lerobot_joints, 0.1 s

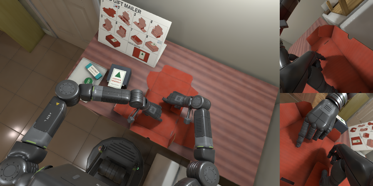R joints 67 32 -72 56 109 -70 -75, 553 -174 908, 0 4 -100, 4 100 4, 25, tips 15 18 106, 17 73 108, 6 43 74, -10 40 66, -22 39 60. L joints 76 11 -97 78 94 -43 -31, 445 -106 904, 4 -1 -100, 0 100 -1, 69, tips 16 11 123, 16 -102 125, 6 -43 74, -10 -40 66, -21 -39 60. Torso joints 368. Base. Camera 273 -99 1870, 26 12 -96, 44 -90 1
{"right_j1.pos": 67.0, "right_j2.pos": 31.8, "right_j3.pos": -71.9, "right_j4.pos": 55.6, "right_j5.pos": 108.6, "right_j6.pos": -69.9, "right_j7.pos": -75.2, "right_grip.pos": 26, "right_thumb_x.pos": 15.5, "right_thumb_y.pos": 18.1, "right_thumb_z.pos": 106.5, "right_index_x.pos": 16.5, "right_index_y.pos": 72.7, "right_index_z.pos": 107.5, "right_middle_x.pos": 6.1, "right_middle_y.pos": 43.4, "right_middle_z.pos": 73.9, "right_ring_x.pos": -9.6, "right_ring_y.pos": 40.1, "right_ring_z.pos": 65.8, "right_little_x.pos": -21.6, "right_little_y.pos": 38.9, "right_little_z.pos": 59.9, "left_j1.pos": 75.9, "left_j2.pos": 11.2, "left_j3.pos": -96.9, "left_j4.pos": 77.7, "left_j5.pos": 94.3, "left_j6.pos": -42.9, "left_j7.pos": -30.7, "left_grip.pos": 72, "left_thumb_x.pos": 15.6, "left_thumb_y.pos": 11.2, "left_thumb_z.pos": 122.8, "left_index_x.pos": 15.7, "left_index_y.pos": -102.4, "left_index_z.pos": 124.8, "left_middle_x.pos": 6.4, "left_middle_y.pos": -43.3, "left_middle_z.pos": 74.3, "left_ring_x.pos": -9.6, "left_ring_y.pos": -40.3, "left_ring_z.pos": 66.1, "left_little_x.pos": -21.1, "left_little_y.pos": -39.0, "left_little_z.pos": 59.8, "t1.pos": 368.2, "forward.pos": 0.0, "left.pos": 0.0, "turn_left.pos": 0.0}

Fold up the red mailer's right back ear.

{"right_j1.pos": 67.4, "right_j2.pos": 30.0, "right_j3.pos": -72.9, "right_j4.pos": 52.6, "right_j5.pos": 107.6, "right_j6.pos": -70.9, "right_j7.pos": -76.0, "right_grip.pos": 24, "right_thumb_x.pos": 15.4, "right_thumb_y.pos": 17.8, "right_thumb_z.pos": 106.8, "right_index_x.pos": 17.5, "right_index_y.pos": 67.7, "right_index_z.pos": 107.5, "right_middle_x.pos": 6.5, "right_middle_y.pos": 43.9, "right_middle_z.pos": 73.6, "right_ring_x.pos": -9.6, "right_ring_y.pos": 40.1, "right_ring_z.pos": 65.8, "right_little_x.pos": -21.4, "right_little_y.pos": 38.9, "right_little_z.pos": 60.0, "left_j1.pos": 75.3, "left_j2.pos": 10.8, "left_j3.pos": -97.7, "left_j4.pos": 76.9, "left_j5.pos": 93.9, "left_j6.pos": -43.0, "left_j7.pos": -30.8, "left_grip.pos": 57, "left_thumb_x.pos": 16.3, "left_thumb_y.pos": 7.4, "left_thumb_z.pos": 123.6, "left_index_x.pos": 16.4, "left_index_y.pos": -91.4, "left_index_z.pos": 127.5, "left_middle_x.pos": 6.4, "left_middle_y.pos": -43.2, "left_middle_z.pos": 74.3, "left_ring_x.pos": -9.7, "left_ring_y.pos": -40.3, "left_ring_z.pos": 66.2, "left_little_x.pos": -20.4, "left_little_y.pos": -39.0, "left_little_z.pos": 59.8, "t1.pos": 368.0, "forward.pos": -0.1, "left.pos": -0.1, "turn_left.pos": 0.0}
